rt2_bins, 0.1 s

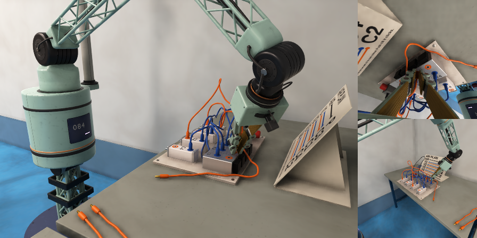R 858 30 884, -36 43 -83, -75 -66 -1, 11. Base. Camera 1077 -735 1208, -48 83 -29, 87 50 0

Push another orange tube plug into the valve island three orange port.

0 128 128 129 128 128 128 217 128 128 128
